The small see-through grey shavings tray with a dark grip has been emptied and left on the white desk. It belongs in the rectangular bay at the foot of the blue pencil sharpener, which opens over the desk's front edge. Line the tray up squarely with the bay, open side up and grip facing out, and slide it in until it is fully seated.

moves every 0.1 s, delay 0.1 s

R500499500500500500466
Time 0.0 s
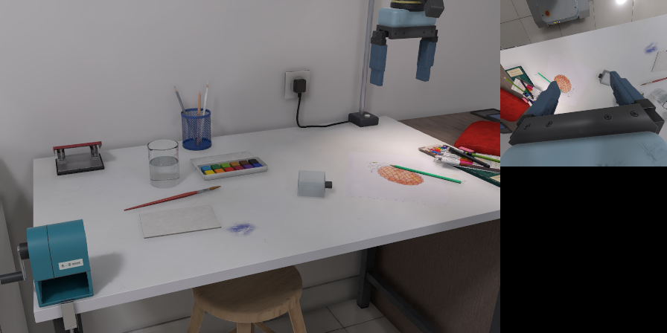C523 R570557486500600500407500463094e635436420

R499501501500499500500
R498504502501496501500
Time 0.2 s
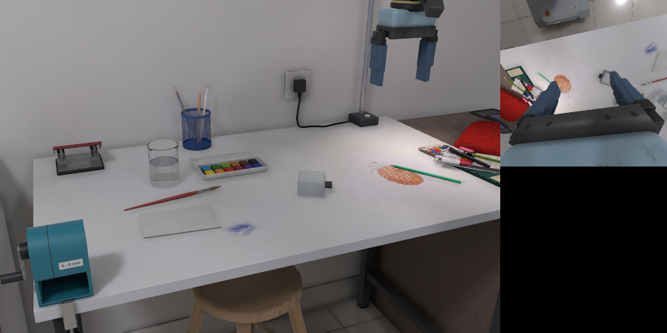C523 R570557486500600500407500463094e635436421

R495510505502493502500
R493516508503489502500
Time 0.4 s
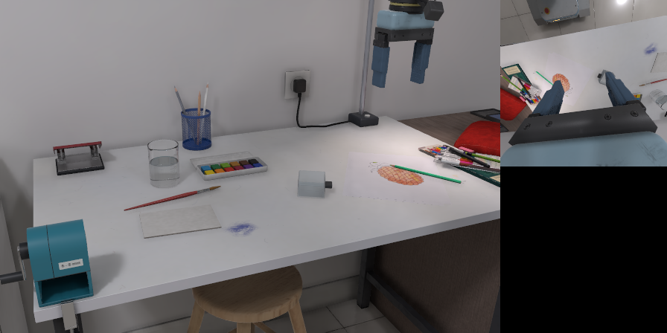C523 R570558487500600500408500461079e635436421

R491520511504486502500
R490522511505484503500
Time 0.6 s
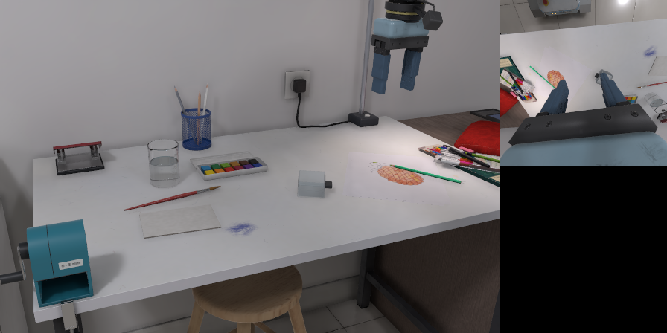C523 R568563489498600503413499451060e633437424

R489522511505483503500
R489521511505482503500
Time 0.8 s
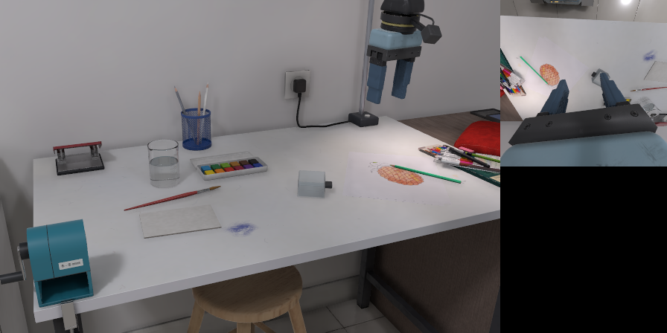C523 R566567491495600505417499444060e630438427

R489523512504482504500
R487527514504483504500
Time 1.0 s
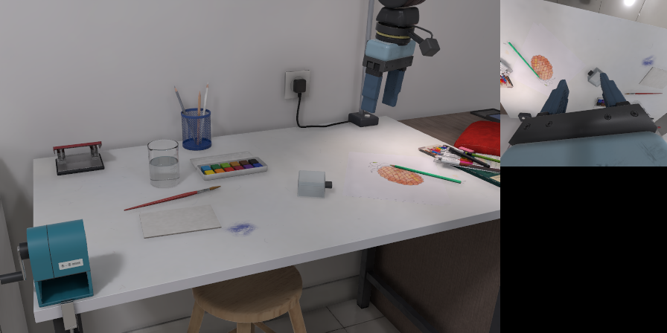C523 R563573494491599508428500431060e626439430

R486530515504483504500
R485530514503483505500
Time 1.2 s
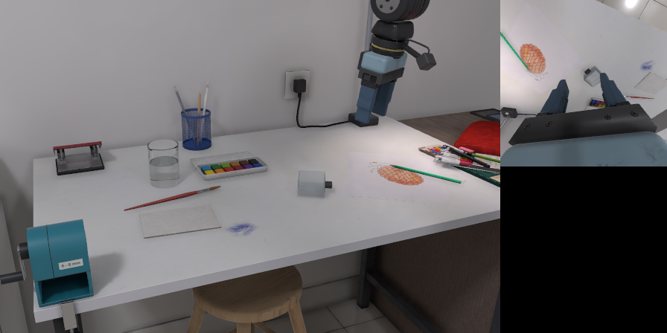C523 R560579497487599510437500422060e623440436

R487529513503483505500
R487528512503483505500
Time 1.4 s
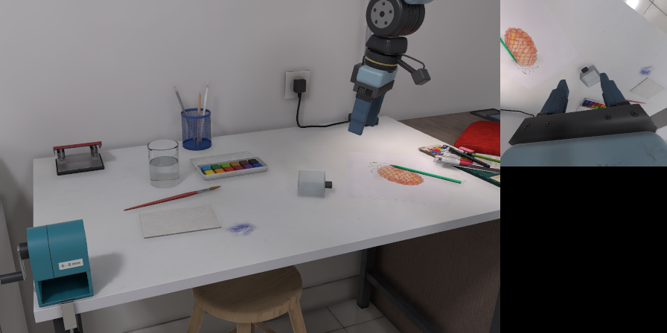C523 R557586500483598509448499415060e619443443

R488528511503483505500
R489530511503483505500
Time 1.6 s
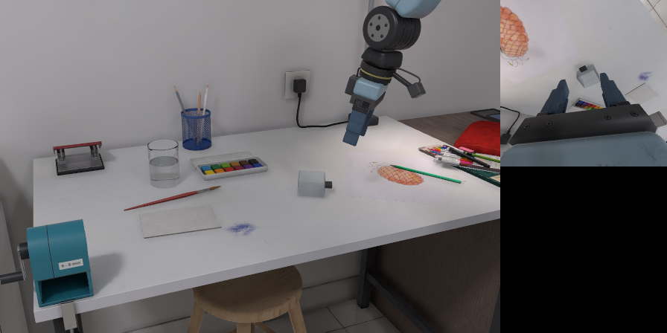C523 R554593503478597509459499409060e617446450

R489533509502484505500
R490536508501485505500
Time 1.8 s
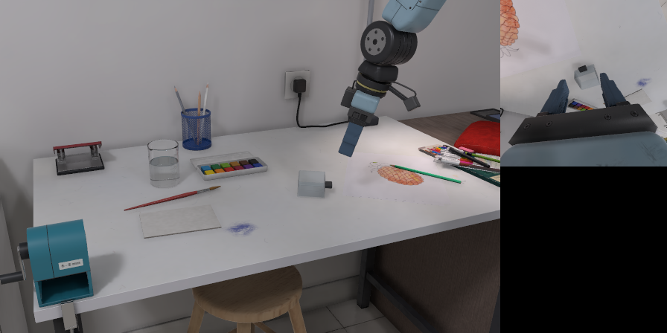C523 R552600505474596508471500404060e616449460

R492531507501488504500
R495522504501492503500
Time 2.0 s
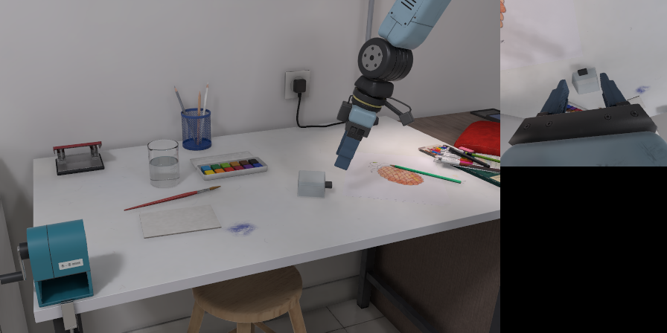C523 R550606507471595506479500402060e616455471

R497512501
R500504501500499501500
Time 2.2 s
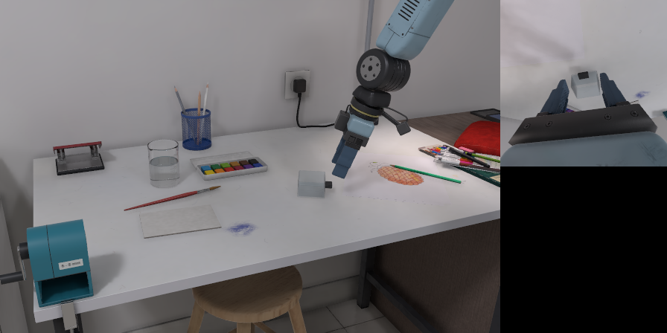C523 R549612508468595504486500401060e617459478

R500499499
hold
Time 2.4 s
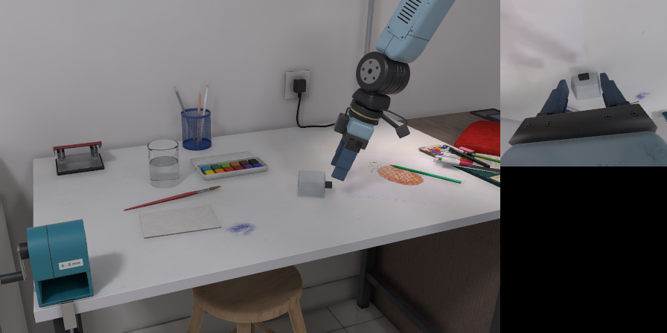C523 R548613508467594504487500401060e617461480

hold
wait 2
R501497499
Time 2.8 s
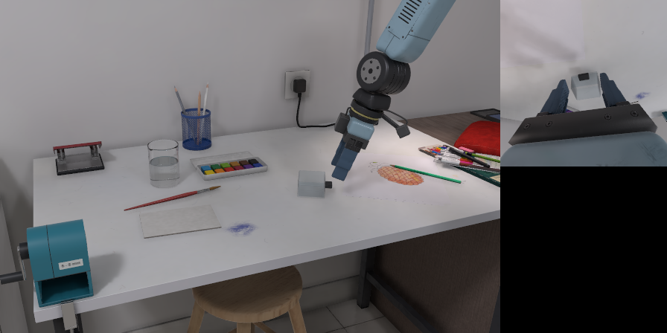C523 R548613508467594504487500401060e617461480

hold
hold
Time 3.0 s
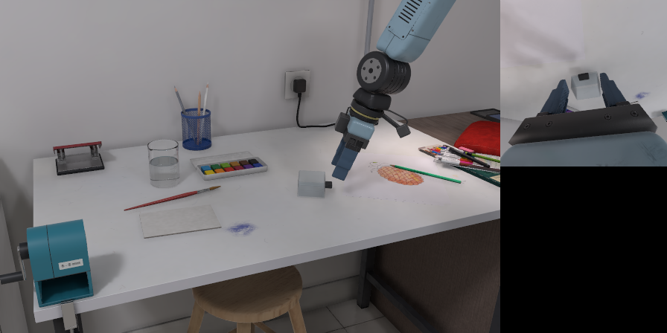C523 R548612508467594504487500401060e617460480

R500499500
hold
R500500500
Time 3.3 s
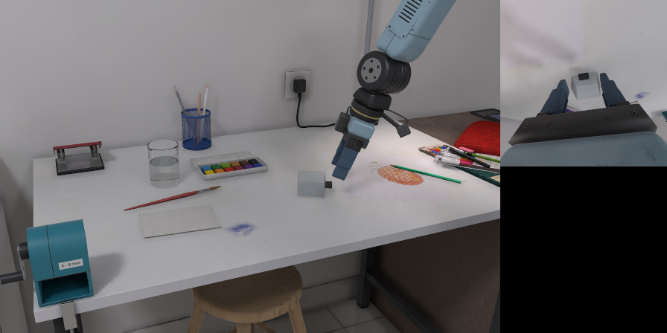C523 R548612508467594504487500401060e617460480

R498505500
R497511501500499500478
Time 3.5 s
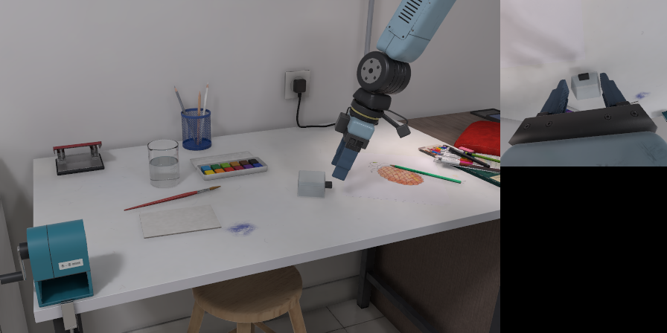C523 R548613508467594504487500401060e617460480

R496516501
R495518500
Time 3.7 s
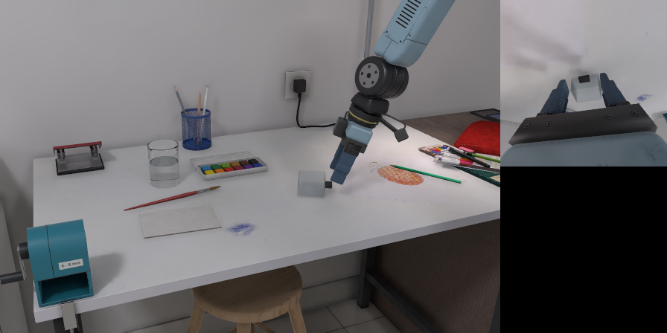C523 R548616508467594504487500401060e616462482

R495516500
R497512500
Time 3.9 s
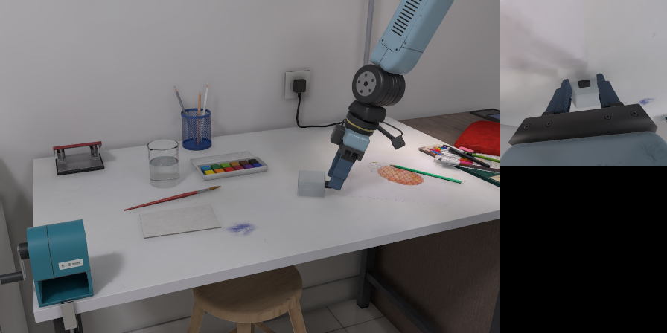C523 R546620508467594504488499401044e613465485

R499505500
hold
